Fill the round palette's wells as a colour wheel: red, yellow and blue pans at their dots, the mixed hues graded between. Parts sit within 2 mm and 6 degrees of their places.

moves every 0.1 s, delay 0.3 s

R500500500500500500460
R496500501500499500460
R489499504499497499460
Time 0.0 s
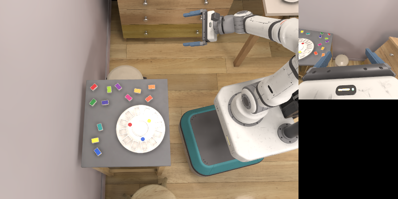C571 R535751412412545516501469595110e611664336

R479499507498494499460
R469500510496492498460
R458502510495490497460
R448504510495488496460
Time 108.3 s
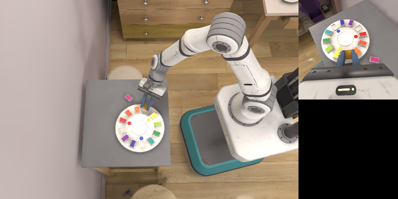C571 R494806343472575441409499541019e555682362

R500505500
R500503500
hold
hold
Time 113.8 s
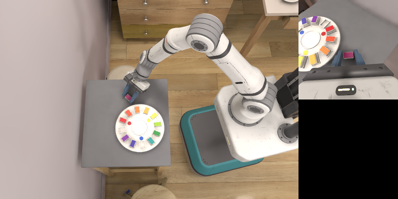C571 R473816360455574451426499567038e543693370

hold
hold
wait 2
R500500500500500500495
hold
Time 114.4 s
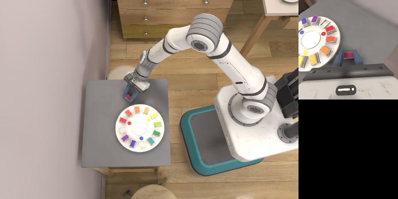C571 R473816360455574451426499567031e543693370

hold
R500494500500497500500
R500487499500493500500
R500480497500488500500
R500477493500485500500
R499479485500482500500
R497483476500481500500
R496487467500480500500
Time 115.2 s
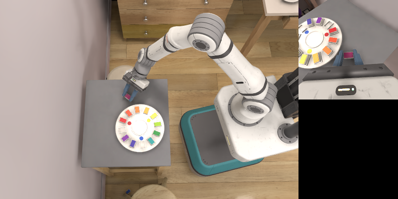C571 R473811359461575446418499558031e545691369

R495491462500481500500
R495494459500481500500
R495498459499481500500
R495500459499481500500
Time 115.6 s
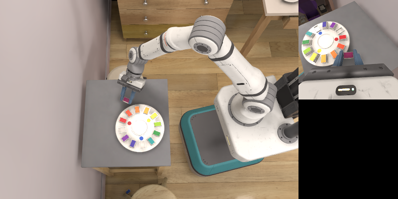C571 R472805349476575438406499535031e543692364

R495500460500481500500
R496501463500482500500
R497504469500484500500
R498510478499487500500
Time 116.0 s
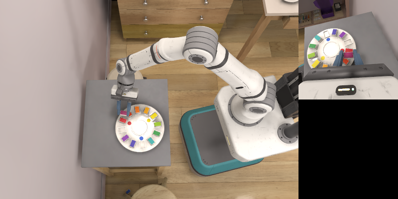C571 R469804333493575434400499509031e537695356

R498513485500490500500
R499512493
R500508497
R501505500
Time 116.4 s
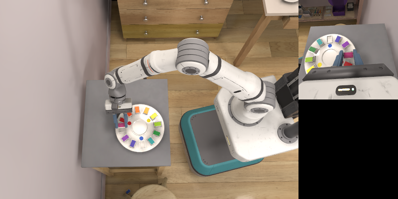C571 R468806321507575434401499488031e531701351

hold
hold
hold
R500500500
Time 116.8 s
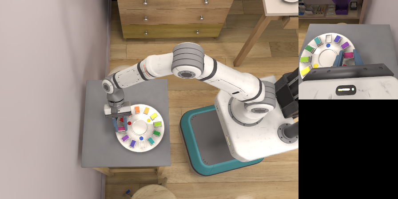C571 R468810320509575435401499485031e530703351

hold
R500502500
R500504500
R500506500
R500506500
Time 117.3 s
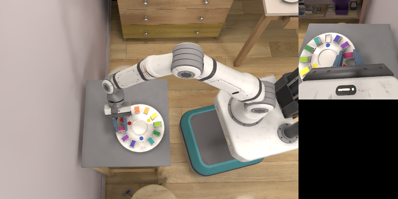C571 R468810320509575435401499485031e530703351

R500505500
R500505500
R500504500
hold
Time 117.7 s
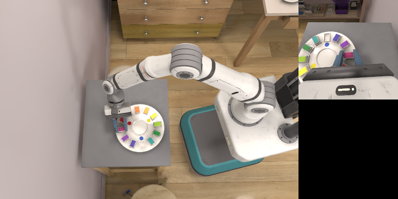C571 R468812320509575435401499485031e529704351

hold
R500500500
hold
hold
R500500500500500500510
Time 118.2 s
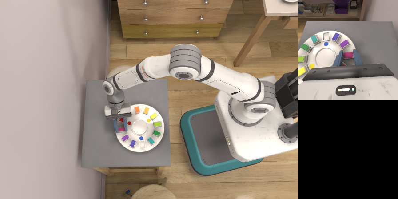C571 R468813320509575435401499485031e528705351

R500500500500500500509
hold
hold
hold
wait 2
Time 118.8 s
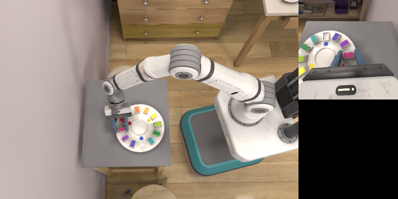C571 R467814320509575435401499485040e528705351

hold
R500494500499501500500
R500488500499502500500
R500480497499503500500
R501478491499504500500
R501478479499505500500
R502483468499506500500
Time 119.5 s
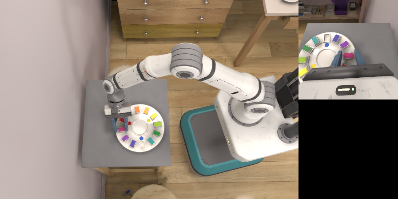C571 R468809320508575434401499488040e530702351

R502487456499506500500
R502491448499506500500
R502494444499505500500
R503498443498505500500
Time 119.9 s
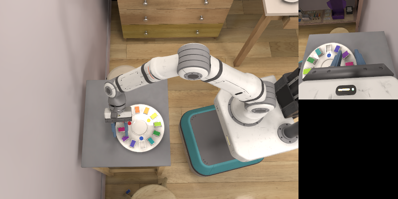C571 R468802308502574433400499496040e535696345

R503499443498506500500
R503500444498506500500
R503499450499505500500
R502501458499505500500
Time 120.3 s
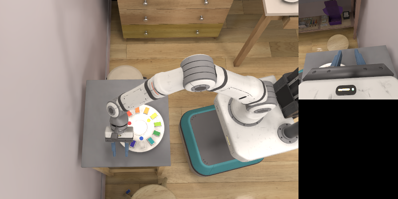C571 R469801285497572431400499503040e537695334

R501503470499504500500
R501506479499503500500
R500505490
hold
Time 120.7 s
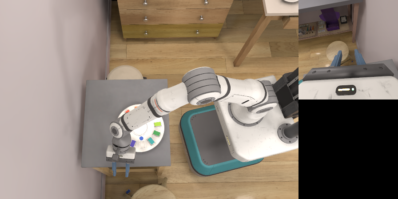C571 R469801268493571430400499510040e538695324

R501500500
hold
hold
R500500500
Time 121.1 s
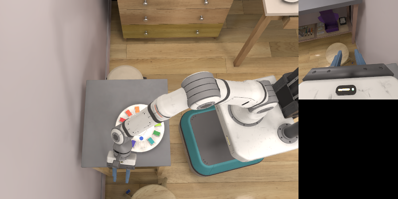C571 R469803265492571430401499511040e538696323

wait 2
R505499503499500500492
R512498506498501500500
R522497510497501501500
R530496513496502501500
R539495517495502500500
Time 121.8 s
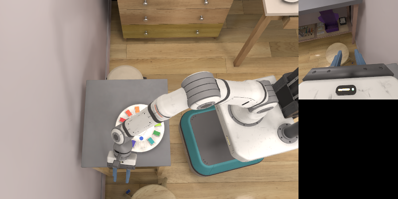C571 R471803265492570430401499511040e539695324

R544494520494502500500
R547493521494502501500
R548493521494502501500
R548493521494502500500
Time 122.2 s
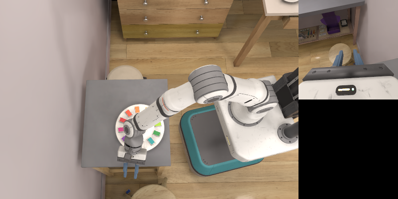C571 R483801271489566426401499514032e545688328

R547494521494502500500
R541494519494502500500
R535495516495501501500
R526496512496500500500
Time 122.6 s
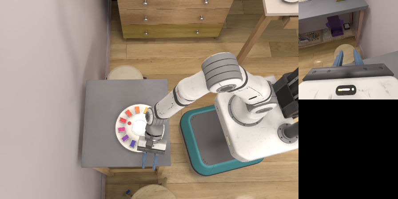C571 R502799279486559421401499517032e553681333

R519497509498500500500
R512498506499500500500
R508499503499500500500
hold
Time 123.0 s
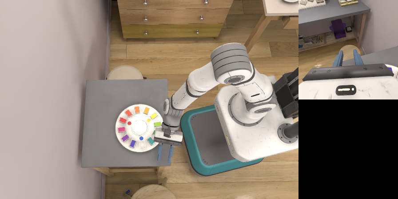C571 R516797285484554417402500519032e557678337

hold
hold
B496500500
B486500500
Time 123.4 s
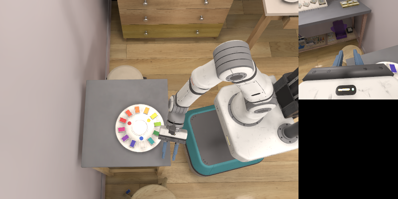C571 R518796286484553417402500519032e558678338

R501499501 B473500500
B461500499
B455500499
B455500499
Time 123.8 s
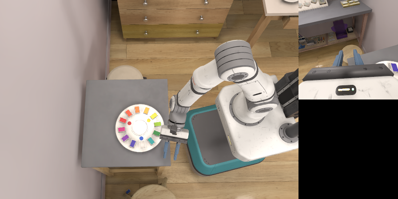C571 R523797288484553417402500519032e563678339

B461500499
B473500499
B487500499
hold
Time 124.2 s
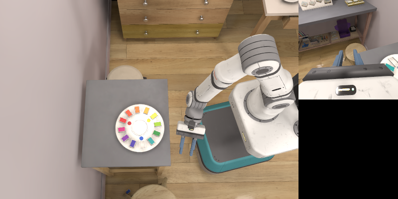C571 R540796292484553417402500519032e579678343

hold
hold
hold
hold
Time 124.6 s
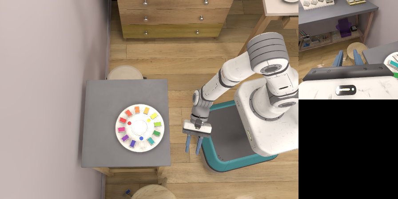C571 R543797293484553417402500519032e583678344

B500500500
R500502500
R500505500e500505500
R500509500e501509500
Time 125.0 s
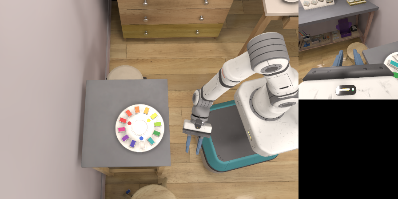C571 R543796293484553417402500519032e583678344

R500512500e502513500
R501514500e501515500
R500518500e501519500
R500522500e500522500
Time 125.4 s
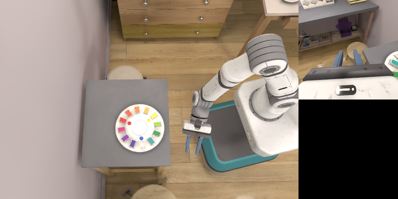C571 R543800293484553417402500519032e583681344

R500525500e498525500
R500528500e495526500
R500528500e495526500
R500525500e498524500
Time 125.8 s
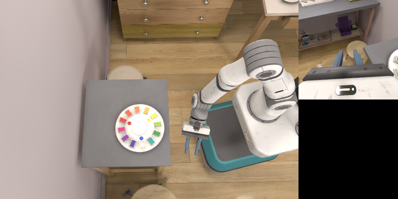C571 R543808293484553417402500519032e582690344

R500523500e500523500
R500522500e501522500
R500523500e500523500
R500522500e500522500
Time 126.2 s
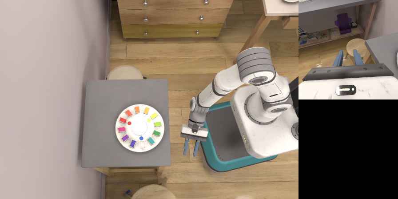C571 R543819293484553417402500519032e581700344

R500521500e501522500
R500522500e501522500
R500523500e500523500
R500523500e500523500
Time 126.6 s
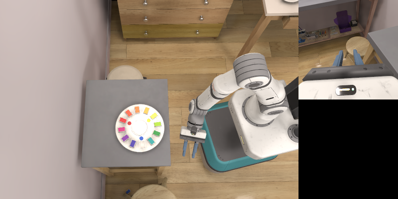C571 R543828293484553417402500519032e581709344

R500522500e501522500
R500522500e500523500
R501522500e500522500
R500522500e500522500
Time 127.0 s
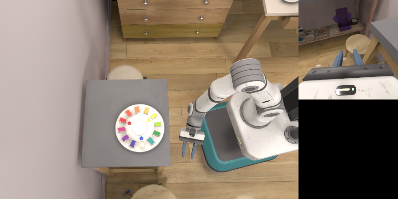C571 R543837293484553417402500519032e581718344

R500522500e501522500
R500523500e500523500
R500523500e500523500
R500522500e501522500
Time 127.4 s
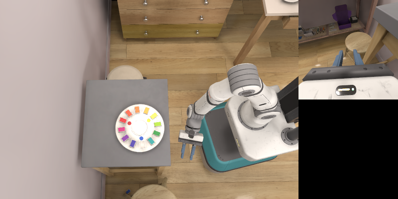C571 R543846292484553417402500519032e581727344

R500523500e500523500
R500522500e500523500
R500522500e501522500
R500522501e501522500
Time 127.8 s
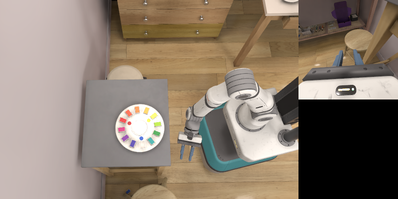C571 R543855292484553417402500519032e581736344

R500523501e500523500
R500522500e500522500
R500522500e500522500
R501522500e500522500
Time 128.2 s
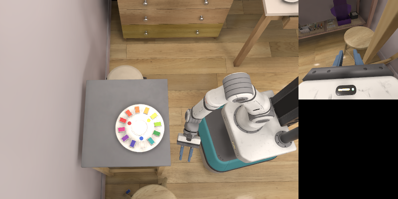C571 R543864293484553417402500519032e581745344

R500522500e500522500
R500521500e501522500
R500522500e500522500
R500523500e499523500
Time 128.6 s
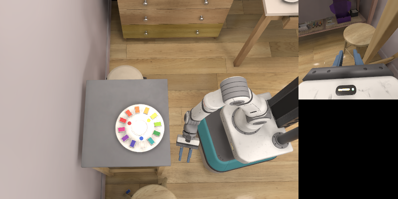C571 R543873293484553417402500519032e581754344

R500522500e500522500
R500522500e501522500
R500522500e501522500
R500523500e500523500
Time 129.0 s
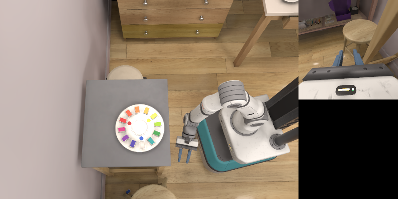C571 R543882293484553417402500519032e581763344

R500521500e502522500
R500518500e505520500
R500515500e507517501
R500512500e504513500
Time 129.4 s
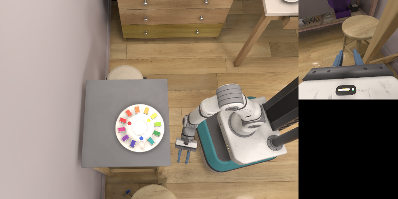C571 R543891293484553417402500519032e581772344

R500508500e501508500
R500504500
hold
hold
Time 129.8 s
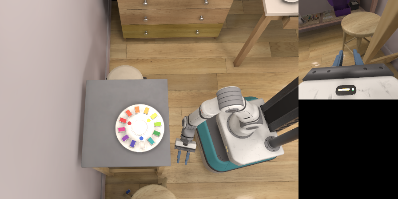C571 R543896293484553417402500519032e583778344

hold
R500501500
R500506500e500506500
R500514500e501514500
R500521500e501521500
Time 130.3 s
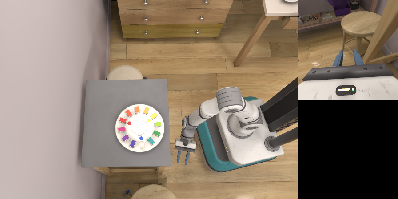C571 R543896293484553417402500519032e583778344

R500521500e501521500
R500516500e501516500
hold
hold
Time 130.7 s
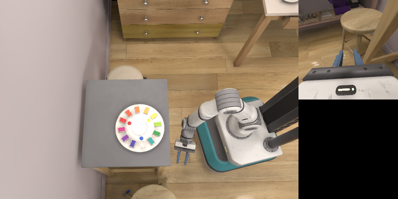C571 R543903293484553417402500519032e583785344

hold
hold
hold
R497505503499502500500
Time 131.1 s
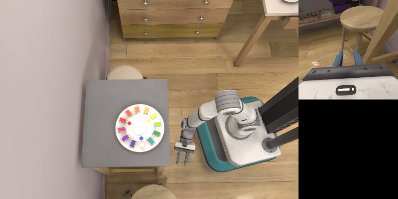C571 R543905293484553417402500519032e583787344

R494511506499504500500
R489519511498506500500
R485524514498508501500
R480532518497510501500
R478537520496512502500
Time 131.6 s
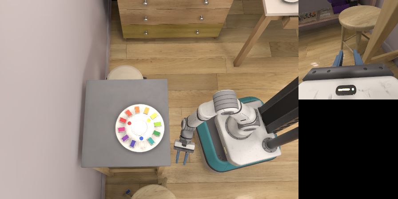C571 R541908294481552417403500522032e578790345

R476542521496513502500
R476542520496513502500
R476543517496512502500
R477544515496511502500
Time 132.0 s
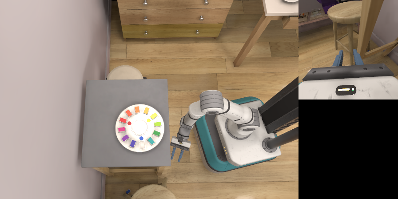C571 R534921301468547418407500536032e561804350

R477544513496511502500
R476543513496511503500
R476543512496510503500
R476543511496509503500
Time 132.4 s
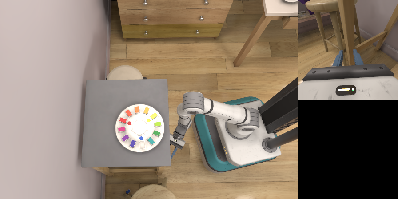C571 R524938308454541421413500550032e546824355

R478539509497508503500
R481533507498507503500
R486524505498506502500
R490518503498504501500
